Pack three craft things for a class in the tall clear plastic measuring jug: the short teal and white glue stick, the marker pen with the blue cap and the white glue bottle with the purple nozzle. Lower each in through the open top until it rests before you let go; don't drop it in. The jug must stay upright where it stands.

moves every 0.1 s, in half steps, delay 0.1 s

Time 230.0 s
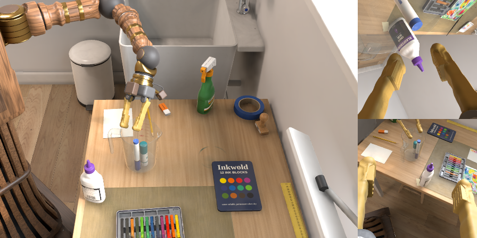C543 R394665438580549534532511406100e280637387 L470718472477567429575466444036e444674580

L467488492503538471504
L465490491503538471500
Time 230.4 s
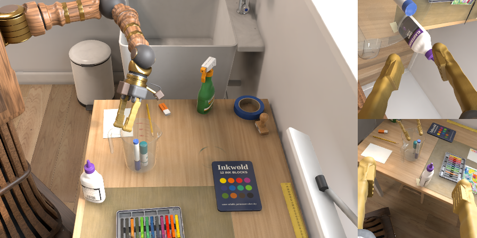C543 R394665438580549533532511406100e280637387 L465716470474572436554456428040e446672577

L470492487505536472504
L471492485503538471500
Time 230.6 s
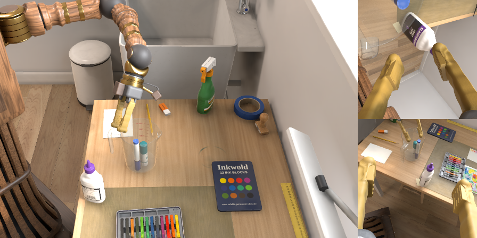C543 R394665438580549533532511406100e280637387 L463716469474575439545453424040e446671575

L471494485503538471500
L473494483503538471500
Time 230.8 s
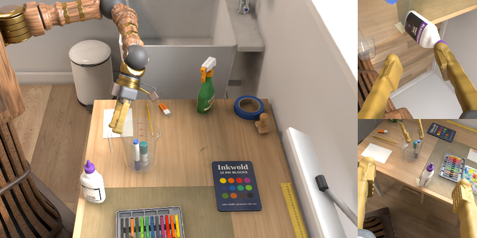C543 R394665438580549533532511406100e280637387 L461715467474578444528450418044e447670573

L474496482503536471504
L475496480503536471500
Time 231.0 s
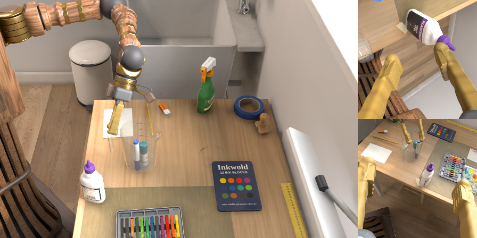C543 R394665438580549533532511406100e280637387 L458715465475581447514449415047e448669570

L475498480503538471500
L476498479503538471500
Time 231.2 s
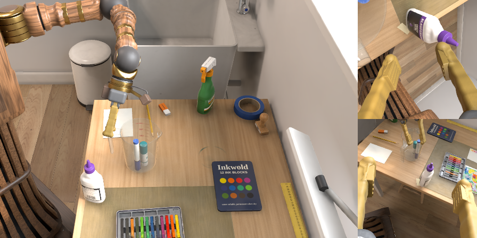C543 R394665438580549533532511406100e280637388 L456715463477584451501450414048e448667567

L477498477503538471504
L478498475503536471500
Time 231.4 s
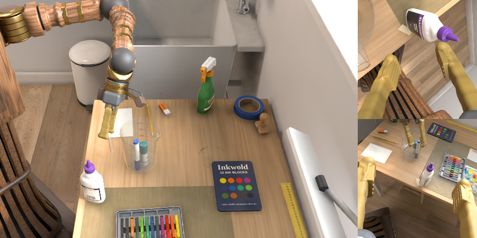C543 R394665438580549533532511406100e280637388 L455715461478586454486451414051e449666564

L480498476503536471500
L478498475503536471500
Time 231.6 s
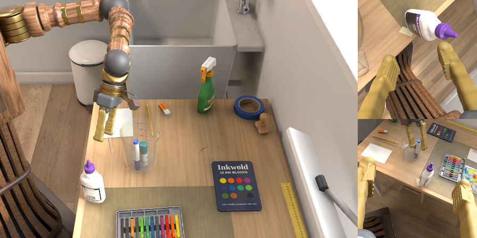C543 R394665438580549533532511406100e280637388 L453715459481589457472454416052e449665561

L477498477503538471504
L478500475503538471500
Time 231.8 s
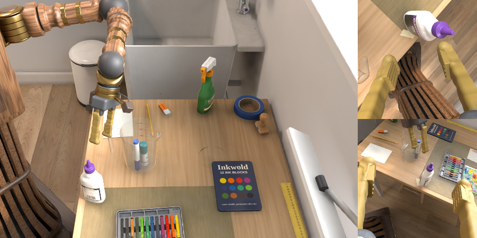C543 R394665438580549533532511406100e280637388 L451715457485590460460457419055e450663557

L478500475504538469500
L478500475504536469500
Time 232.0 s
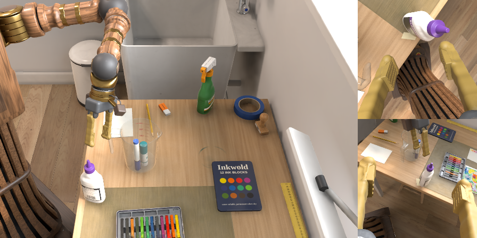C543 R394665438580549533532511406100e280637388 L450715454488592463447462424056e450662554

L478498475503536471504
L481498475503536471500
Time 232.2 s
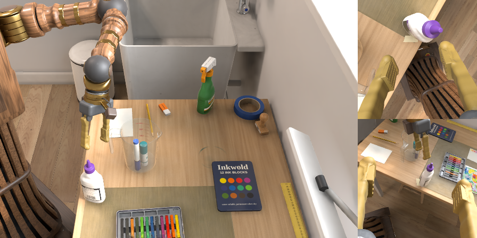C543 R394665438580549533532511406100e280637388 L448715452493593465436469430059e450660550

L484498474503538471500
L485498473503538471500e498502440
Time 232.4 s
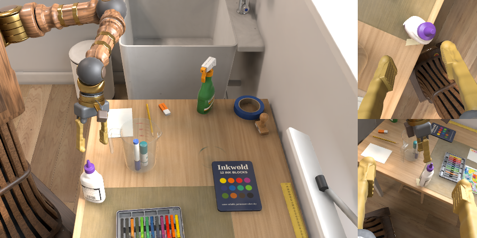C543 R394665438580549533532511406100e280637388 L447715450497594467426476438060e450659547

L488498472503538471504
L488498472502536472500
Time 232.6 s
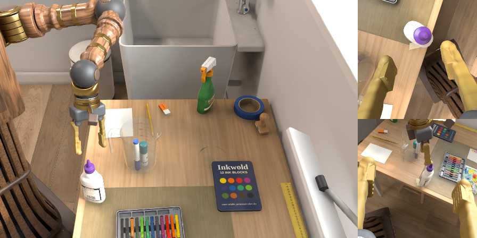C543 R394665438580549533532511406100e280637388 L446715447502595468417483446063e449658543

L490498472502534472500
L491498477501528477500
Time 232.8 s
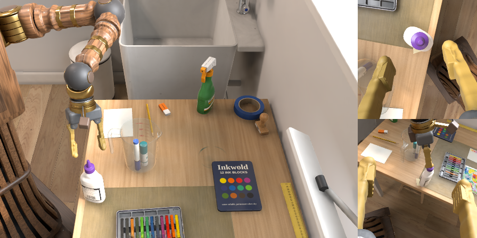C543 R394665438580549533532511406100e280637388 L445715444506595468411491456064e449658540

L494498484501520484500
L496498492501512491500
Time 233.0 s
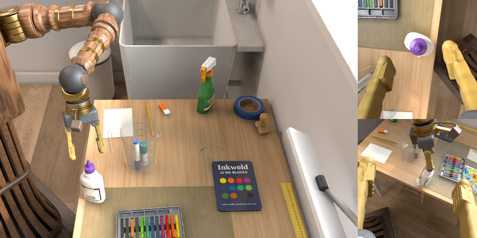C543 R394665438580549533532511406100e280637388 L444715442510594468407497463064e449657537

hold
hold
